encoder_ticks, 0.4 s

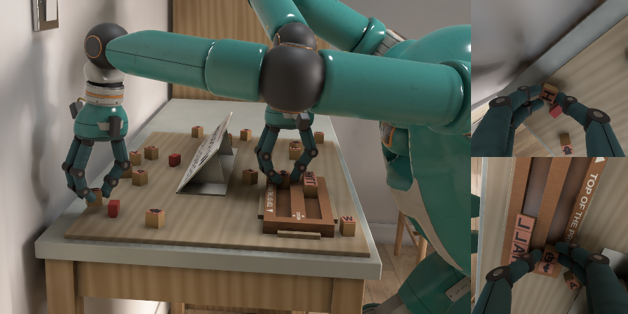R joints 150 35 -97 110 114 -69 87, 371 59 51, 1 -2 -100, 98 20 1, 22, tips 0 -20 146, 12 17 146, -12 20 147. L joints 123 45 -78 53 -87 88 -105, 697 147 49, 11 -1 -99, -77 -63 -7, 17, tips 0 17 146, 12 -19 147, -12 -16 146. Torso joints 321. Base. Camera 559 1097 382, -9 -96 -28, -100 8 3
3750,2445,941,3302,3345,1261,3043,22,0,-20,146,12,17,146,-12,20,147,3448,2555,1157,2652,1062,3046,854,17,0,17,146,12,-19,147,-12,-16,146,321,0,0,2048

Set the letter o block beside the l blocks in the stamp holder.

3781,2507,952,3270,3400,1205,3001,31,0,-25,146,12,23,146,-12,24,146,3461,2567,1159,2680,1066,3066,867,3,0,13,145,12,-14,146,-12,-16,146,321,0,0,2048
